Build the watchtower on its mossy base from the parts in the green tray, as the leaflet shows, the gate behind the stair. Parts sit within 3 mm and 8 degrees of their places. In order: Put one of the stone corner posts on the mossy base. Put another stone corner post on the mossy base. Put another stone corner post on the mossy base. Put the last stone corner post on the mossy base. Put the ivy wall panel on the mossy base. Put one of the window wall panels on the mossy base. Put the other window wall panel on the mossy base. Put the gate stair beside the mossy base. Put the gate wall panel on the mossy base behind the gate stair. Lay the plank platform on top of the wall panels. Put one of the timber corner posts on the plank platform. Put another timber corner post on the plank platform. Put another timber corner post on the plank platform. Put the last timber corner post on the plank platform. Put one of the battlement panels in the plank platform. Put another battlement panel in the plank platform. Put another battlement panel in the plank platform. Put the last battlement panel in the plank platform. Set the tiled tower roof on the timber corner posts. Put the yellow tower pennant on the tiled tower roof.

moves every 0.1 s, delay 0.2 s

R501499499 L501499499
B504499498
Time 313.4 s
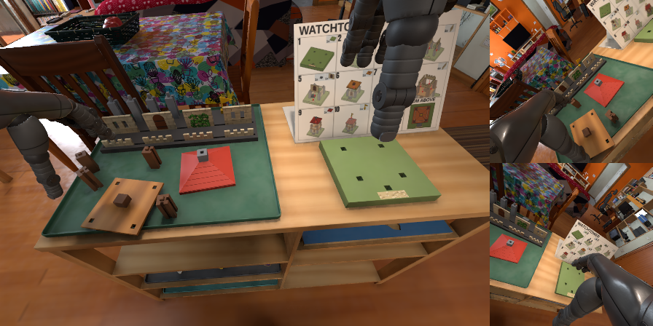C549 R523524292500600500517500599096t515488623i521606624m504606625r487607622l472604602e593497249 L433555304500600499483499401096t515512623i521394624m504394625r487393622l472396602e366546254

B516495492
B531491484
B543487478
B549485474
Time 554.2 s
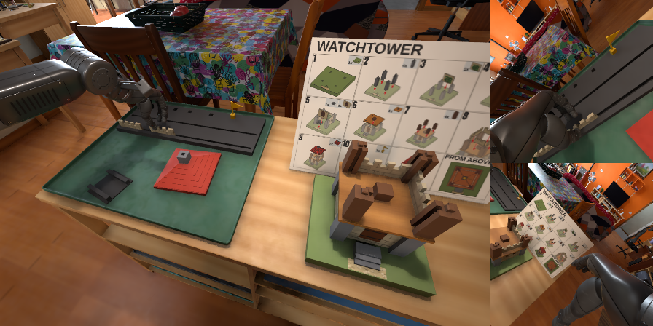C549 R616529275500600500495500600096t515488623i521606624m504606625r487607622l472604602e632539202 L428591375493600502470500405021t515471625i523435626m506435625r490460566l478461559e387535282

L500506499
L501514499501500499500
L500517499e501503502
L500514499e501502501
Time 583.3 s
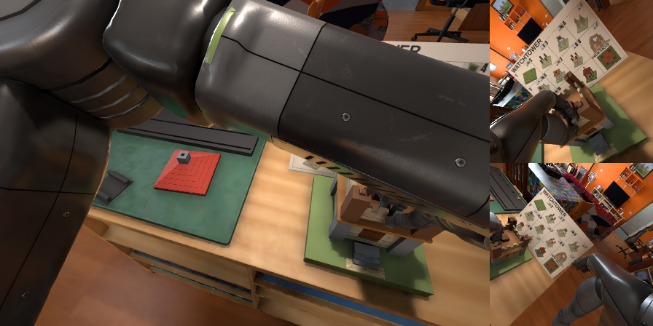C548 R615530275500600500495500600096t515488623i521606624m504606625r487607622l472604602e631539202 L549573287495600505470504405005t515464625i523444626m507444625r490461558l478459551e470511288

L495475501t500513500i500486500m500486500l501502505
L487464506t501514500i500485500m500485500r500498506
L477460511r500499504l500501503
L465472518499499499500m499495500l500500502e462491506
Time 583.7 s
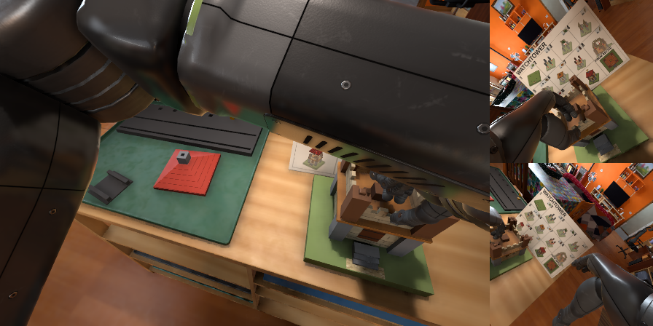C548 R615530275500600500495500600096t515488623i521606624m504606625r487607622l472604602e631539202 L547564288495600505470504405029t515475624i523431625m507431625r490461561l479461555e466508288

L456489522r500500502l500500502e455498510
L452503526499498499500e451506513
L452509525l500500502e452510511
L452512525499498500500r500499501e452513509
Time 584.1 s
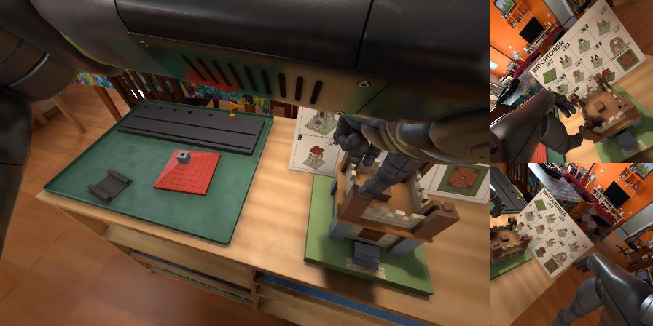C548 R615530275500600500495500600096t515488623i521606624m504606625r487607622l472604602e631539202 L531558297497600504472503404039t515480624i523426626m506426625r490460565l478461558e448507291

L453512524e452516507
L453512525499498500500l501500501e452515503
L453513524
L452512525500498499500
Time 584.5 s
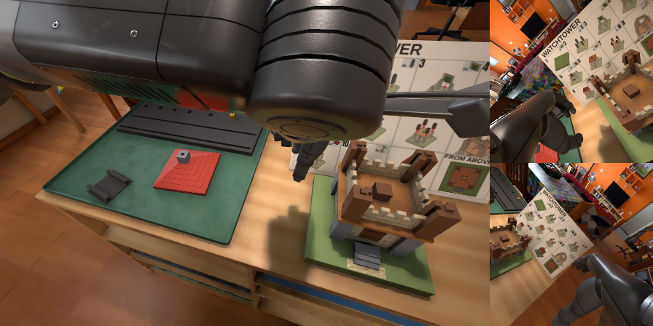C549 R615529275500600500495500600096t515488623i521606624m504606625r487607622l472604602e631539202 L514562306497600503473502404039t515481624i523426626m506426625r490460566l478461559e433510293

L452513525
L452512525499498499500
L452512525e457520487
L452513525e457518483
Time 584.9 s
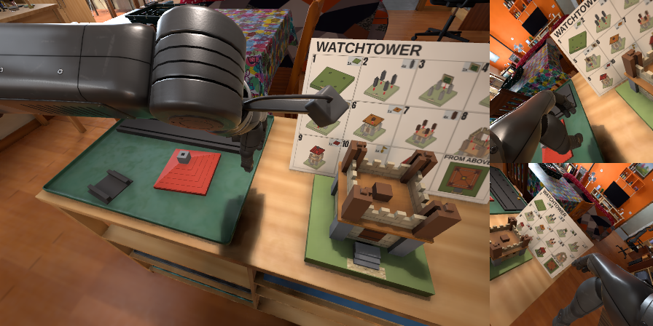C548 R616530275500600500495500600096t515488623i521606624m504606625r487607622l472604602e632539202 L495568316498600503476502403039t515481624i523426626m506426625r490460566l479461559e412519293

L453512524500499499500
L453513524499498499500
L453513524
L455513524500498500500
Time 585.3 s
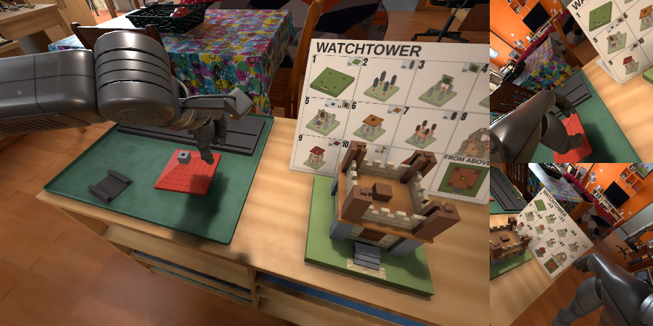C548 R616530275500600500495500600096t515488623i521606624m504606625r487607622l472604602e632539202 L476574327499600501478501403039t515481624i523426626m506426625r490460566l479461559e394527286

L459514522
L469514516500499499500e484509486
L479513510e489507490
L489507505500499500500
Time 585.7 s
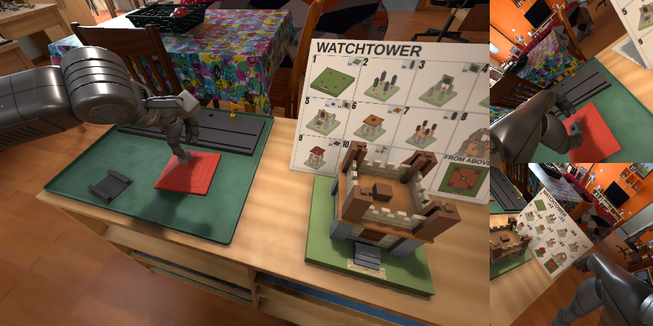C548 R616530275500600500495500600096t515488623i521606624m504606625r487607622l472604602e632539202 L459580336500600500480500402039t515481624i523426626m506426625r490460566l479461559e383535279

hold
hold
hold
hold
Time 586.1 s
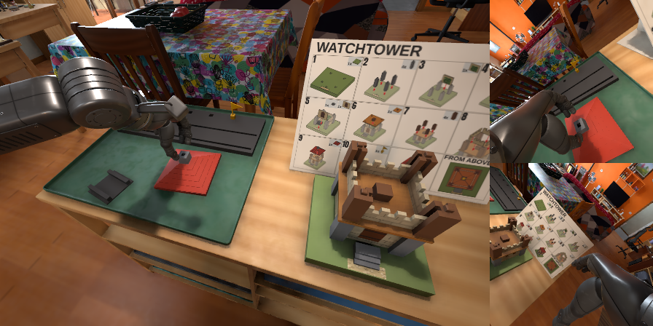C548 R616530275500600500495500600096t515488623i521606624m504606625r487607622l472604602e632539202 L455583338500600500480500402039t515481624i523426626m506426625r490460566l479461559e380537276

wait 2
L500506499
L501513499500501500500
L500517499
L499514499
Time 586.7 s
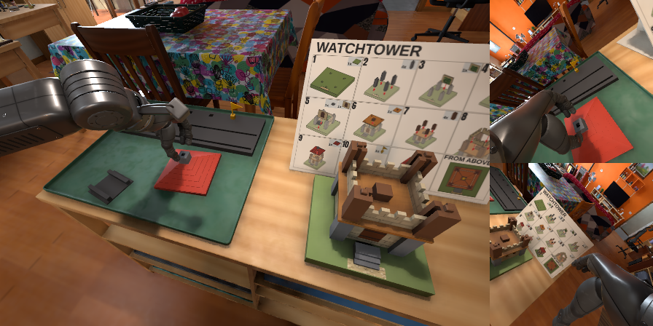C548 R616530275500600500495500600096t515488623i521606624m504606625r487607622l472604602e632539202 L455585338500600500480500402039t515481624i523426626m506426625r490460566l479461559e380537276

L499507499
hold
L500499499
hold
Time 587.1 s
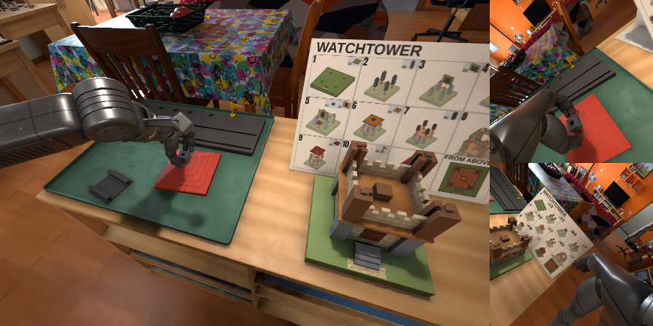C548 R616530275500600500495500600096t515488623i521606624m504606625r487607622l472604602e632539202 L455590338500600500480500402039t515481624i523426626m506426625r490460566l479461559e380540277

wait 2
Lt500497500i501503500m500502500
Lt500492500i501509500m500508500
Lt500488500i500512500m500511500
Lt500489500i500506500m500511500
Lt500496500i500506500m500505500
Lt500498499i500503499m500501499
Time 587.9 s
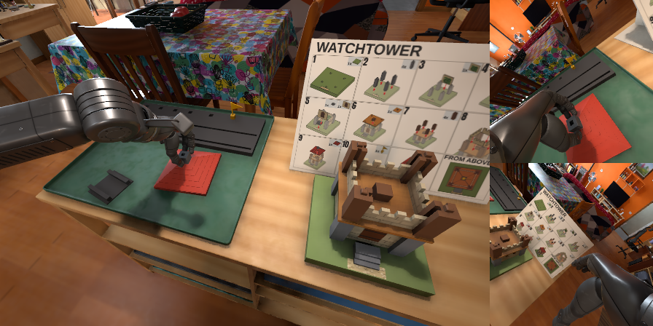C548 R616530275500600500495500600096t515488623i521606624m504606625r487607622l472604602e632539202 L455590338500600500480500402022t515472625i524435626m506434625r490460566l479461559e380540277

L499499499t501491497i499507498m500503498r500500498l500500499
Lt501483495i498509497m500506497r500500497l500500497
L499498499t502481494i498509497m500508497
L499493499t502481494i498510497r500500497
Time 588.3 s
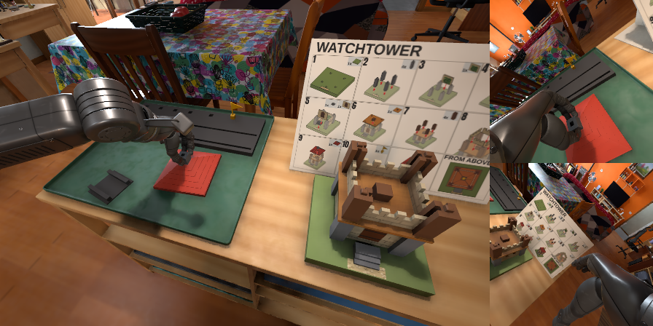C548 R616530275500600500495500600096t515488623i521606624m504606625r487607622l472604602e632539202 L455590338500600500480500402020t515472624i524437626m506436625r490460565l479461559e380540277

L500488499m499509497r500500497l501499498
L500485500l501499498
L500486500i499511497r500500497l501499498
L499491499m500508497l500500498
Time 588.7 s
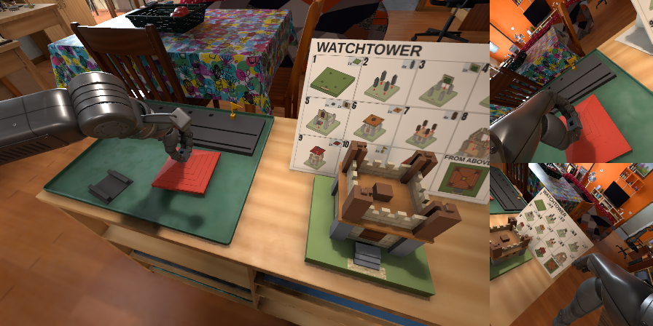C548 R616530275500600500495500600096t515488623i521606624m504606625r487607622l472604602e632539202 L456586338500600500480500402019t515470624i523437626m506436625r490460561l479460555e380539276

Lr500499497l500500498
hold
Lr500499498l500499498
hold
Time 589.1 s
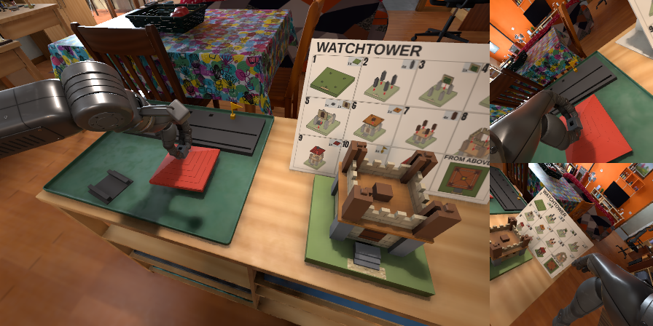C548 R616530275500600500495500600096t515488623i521606624m504606625r487607622l472604602e632539202 L455584338500600500480500402019t515471624i524437626m506436625r490459558l479460553e380538276

L506494497
L517487492r500499499l500499499
L531478487501501499500e518483514
L541473483e525478518
L545470481500501500500e531476521
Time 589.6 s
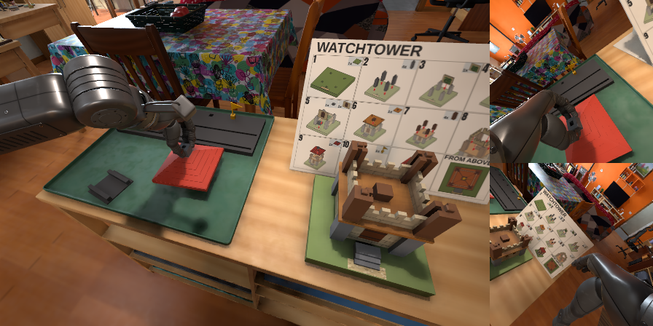C548 R616530275500600500495500600096t515488623i521606624m504606625r487607622l472604602e632539202 L460581336500600500480500402019t515471624i524437626m506436625r490458557l478458551e382537278

L547469480500501500500e535475520
L546469480500501500500e537475518
L546468480500502500500e539474515
L546469481e541475513
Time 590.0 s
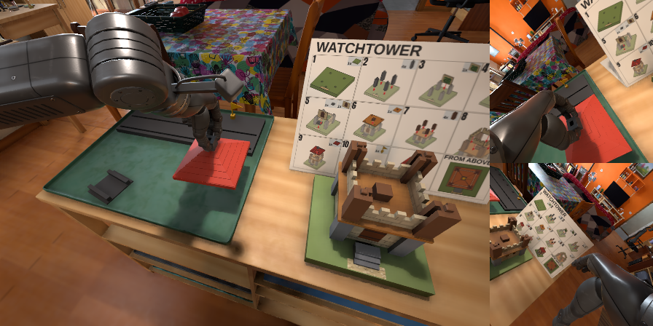C548 R616530275500600500495500600096t515488623i521606624m504606625r487607622l472604602e632539202 L481568328500600501478501402019t515471624i524437626m506436625r490458556l478458551e397525287

L546469481500501499500e544475510
L546469480500501499500e543475506
L545469480
L546469481501501500500
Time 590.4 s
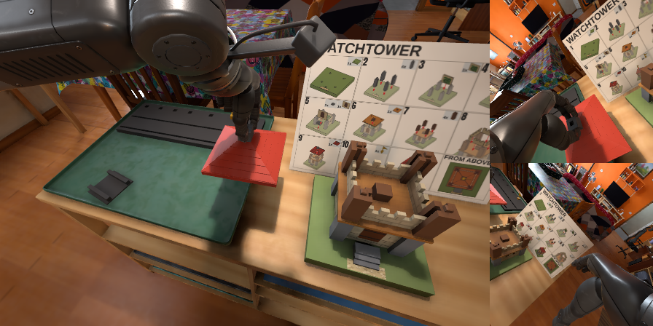C548 R616530275500600500495500600096t515488623i521606624m504606625r487607622l472604602e632539202 L498557321501600500476501403019t515471624i524437626m506436625r490458556l478458551e410517291

L546469481501502500500
L545469480e547479494
L546468480500501499500e547479490
L545468480e548481487
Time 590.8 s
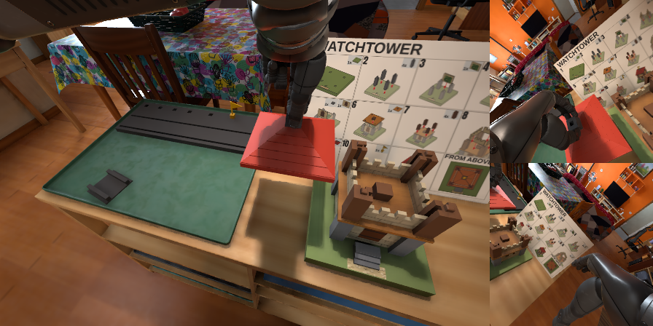C549 R616529275500600500495500600096t515488623i521606624m504606625r487607622l472604602e631539202 L517544313500600501474501403019t515471624i524437626m506436625r490458556l478458551e429507291

L545470481501501499500e548485485
L547475480501502499500e550489484
L548483480e551493483
L542502481e543500488
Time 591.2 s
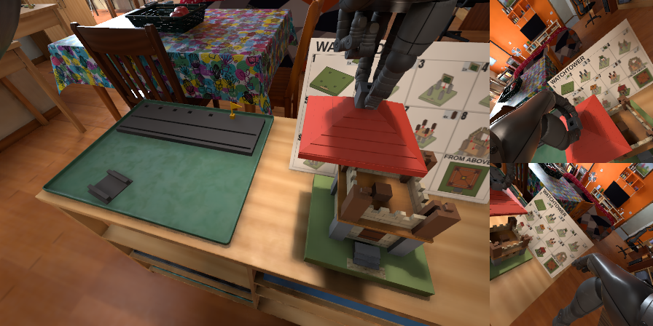C549 R615530275500600500495500600096t515488623i521606624m504606625r487607622l472604602e631539202 L536532306501600501473502404019t515471624i524437626m506436625r490458556l478458551e448499286

L528526487500501499500t503482494r499499499e527508498
L514538494
L503534498
L499521499
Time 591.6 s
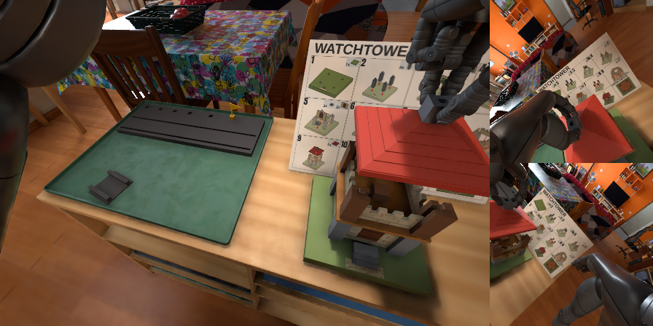C548 R615530275500600500495500600096t515488623i521606624m504606625r487607622l472604602e631539203 L552539300501600501472502404019t516471624i524437626m506436625r490457556l478458551e465500283

L498509498
hold
hold
hold
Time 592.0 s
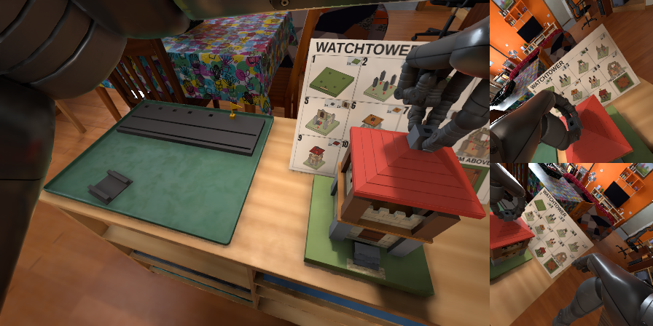C548 R615530275500600500495500600096t515488623i521606624m504606625r487607622l472604602e631539202 L552545299502600502472502404019t516470624i524437626m506436625r490457556l478458551e465503284

Lr500502501
hold
hold
Lr500502501
hold
Lr500502501
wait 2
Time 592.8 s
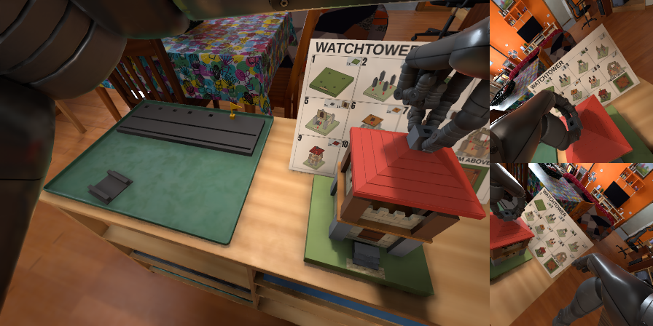C548 R615530275500600500495500600096t515488623i521606624m504606625r487607622l472604602e631539202 L552545299502600501472502404019t516470624i524437626m506436625r490461558l478458551e465503284

hold
L499499499
L498500499501500501500
L498502499501501501500
L498503499
L499504499
L499504499
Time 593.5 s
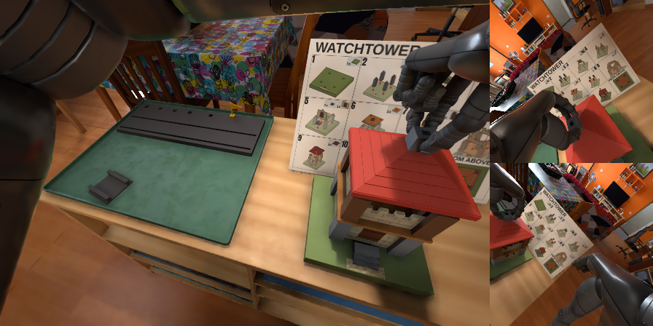C548 R615530275500600500495500600096t515488623i521606624m504606625r487607622l472604602e631539202 L552546299501600502471502404019t516470624i524437626m506436625r490461558l478458551e465503284

L499505499
L498505499
L498503499
hold
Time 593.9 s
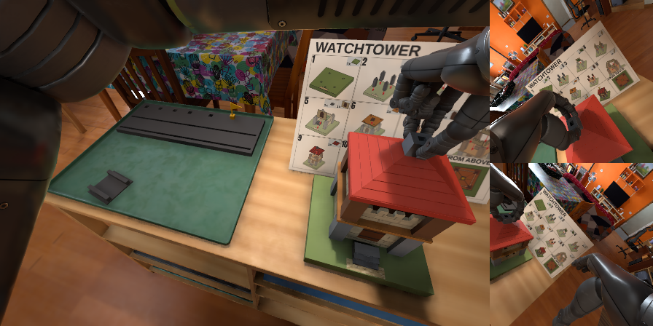C548 R615530275500600500495500600096t515488623i521606624m504606625r487607622l472604602e631539202 L552549299501600502471502404019t516470624i524437626m506436625r490461558l478458551e465504285

hold
Lt501488496i499506498m500505498r500501501
L499499500t500497500i500501500m500501500r500500501
Lt500501500i500499500m500499500r500499500
L499498499t500501500i500498500m500498500r500499499
L499498499t500501500i500498500m500498500
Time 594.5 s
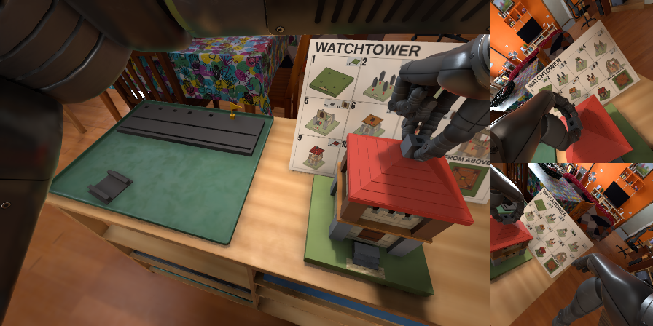C548 R615530275500600500495500600096t515488623i521606624m504606625r487607622l472604602e631539202 L552549299501600502471502404021t516472624i524436626m506436625r490462558l478458551e465504285

L499496499t500502500i500497500m500497500
L499492499t500507500i500492500m500494500r500500502l500501501
L499488499t500508500i500491500m500493500r500499505l501503503
L498486499t500505500i499494499m500494500l500501504
L498486499r500500503l500501503
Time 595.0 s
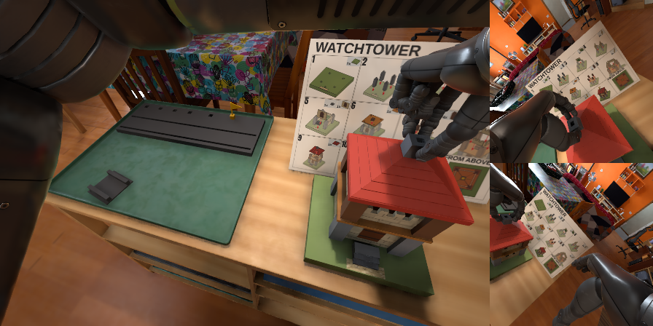C548 R615530275500600500495500600096t515488623i521606624m504606625r487607622l472604602e631539202 L552547299501600502471502404031t515476624i524430626m506431625r490461558l478459551e465503285

L499490499r500500502l500499504
Lr500500502l501501504
Lr500500502l501501504
Lr500500502
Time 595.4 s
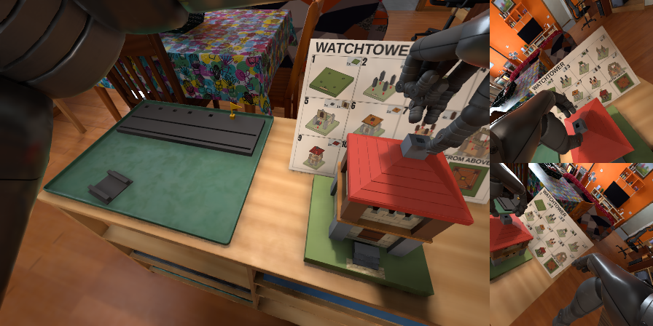C548 R615530275500600500495500600096t515488623i521606624m504606625r487607622l472604602e631539202 L552543299501600502471502404039t515480624i523426625m506426625r490461563l478460556e465502284

hold
Lt500501500i500498501m500501500
Lt500508501i499491502m499510495
Lt500519502i496480502m499522480r500499501
Lt500527500i495473499m499528461
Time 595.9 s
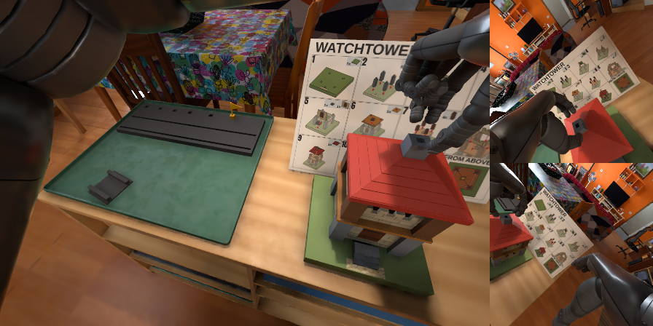C548 R615530275500600500495500600096t515488623i521606624m504606625r487607622l472604602e631539202 L552543299501600502471502404039t515480624i523426625m506426625r490461565l479461559e465502284

Lt500525497i494478496m500520456
Lm500508473
Li497495498m501501488
Lm501500496
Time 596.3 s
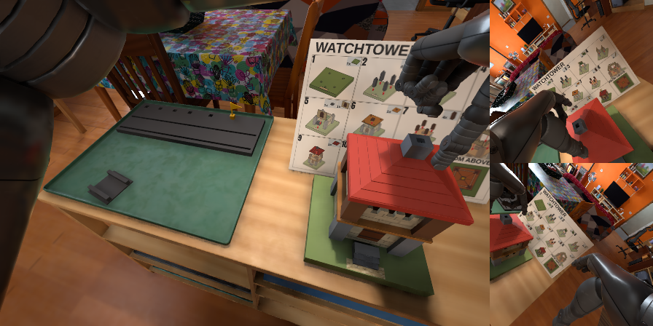C548 R615530275500600500495500600096t515488623i521606624m504606625r487607622l472604602e631539202 L552543299501600502471502404066t515508624i518397625m505456582r490460566l479461559e465502284

hold
hold
Lm500500499
hold
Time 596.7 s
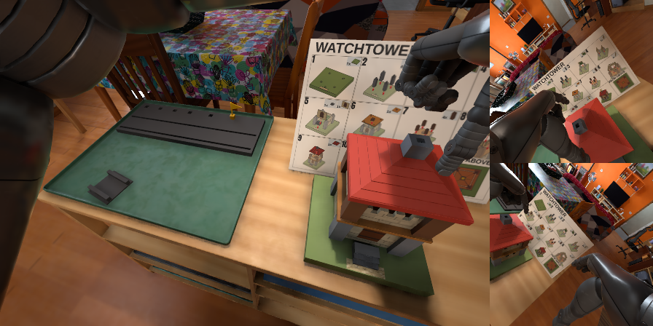C548 R615530275500600500495500600096t515488623i521606624m504606625r487607622l472604602e631539202 L552543299501600502471502404072t515512623i516394623m506457575r490460566l479461559e465502284

hold
L490504511t500489502i500512502
L480509524t500484502i500517502e482506511
L470514536t500483501i500517501e472510516
L466515542t500488500i500513500e469514518
L465516544t500489500i500512500e468517518
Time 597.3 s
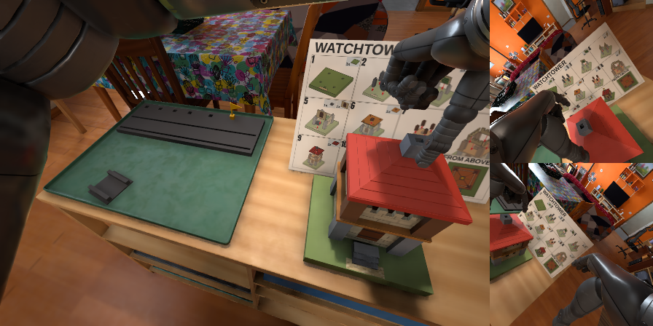C548 R615530275500600500495500600096t515488623i521606624m504606625r487607622l472604602e631539203 L548545304500600502471502404059t515504624i516404625m506456574r490460566l479461559e461503286

L465517544500500500500t500487500i500513500e469518516
L465517544t500486500i500512500e471517513
L464518545i500511500e472517511
L464517544500500500500t500491500i500504500
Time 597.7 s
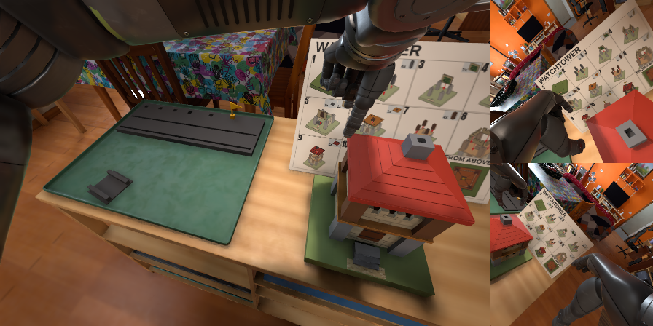C548 R615530275500600500495500600096t515488623i521606624m504606625r487607622l472604602e631539202 L535552321501600502471502404035t515488625i516421625m506456574r490460566l479461559e447509293

L465517544t500498500i500504500
L465517545t500497500i499502500
L464517545500500501500i500503500
L464517544t500492498i500508498m500500498r500500498l500500499e484517505
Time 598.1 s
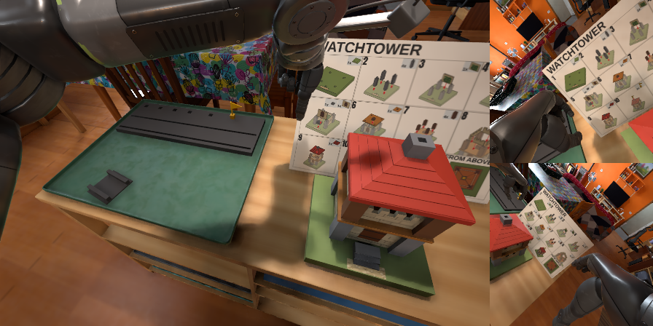C549 R615529275500600500495500600096t515488623i521606624m504606625r487607622l472604602e631539202 L521559340501600501471502404019t515477625i516430625m506457574r490460566l479461559e436517297

L465517544500500500500t500498500i500502500m500499500r499500500l500500501e486517504
L465517544i500499500m500500501r500500501e488518504
L464516545m500500501r500500501l500500501e492520505
L464518545500500500500e497519505
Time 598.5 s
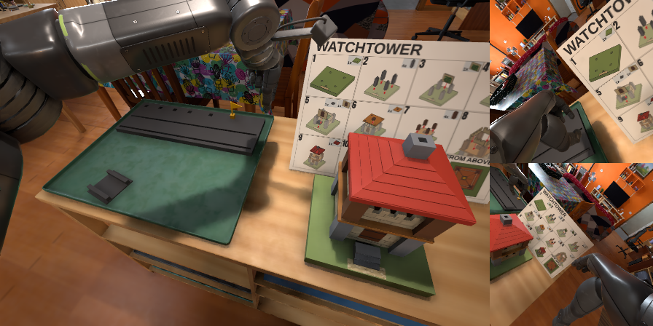C548 R616530275500600500495500600096t515488623i521606624m504606625r487607622l472604602e631539202 L505568361500600501471501404012t515473624i516435625m506456573r490460565l479461559e427526300

L465517544i499499500
L467518541
L470518538
L476518529
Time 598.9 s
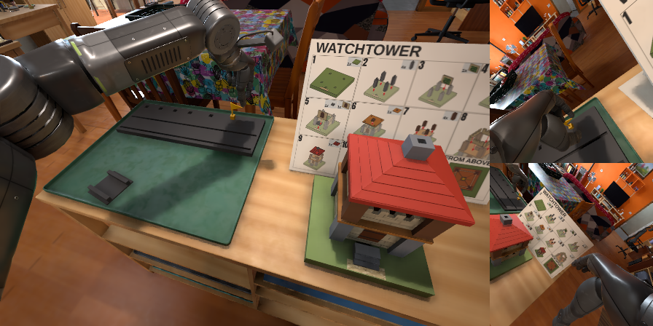C548 R616530275500600500495500600096t515488623i521606624m504606625r487607622l472604602e632539202 L493575377500600500470500404015t515474624i516432625m506456574r490460566l479461560e426532301

L484515519
L492508509500500500500
L497502502
L499499499
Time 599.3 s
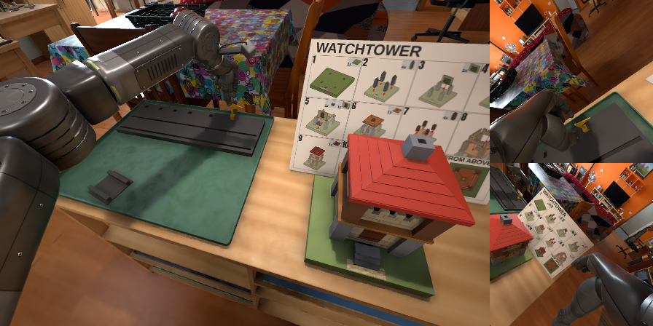C548 R616530275500600500495500600096t515488623i521606624m504606625r487607622l472604602e632539202 L483583390500600500471500404015t515474624i515432625m506456574r490460566l479461560e430540303

hold
hold
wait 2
L500508498
L500517498
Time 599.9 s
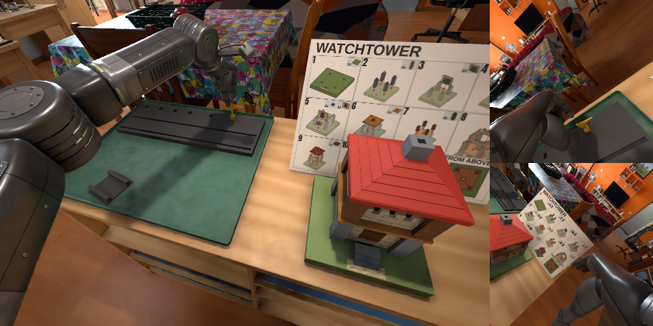C548 R616530275500600500495500600096t515488623i521606624m504606625r487607622l472604602e632539202 L482584391500600500471500404015t515474624i515432625m506456574r490460566l479461560e430540303

L499525498
L499526499
L499524499e500510501
L499519499
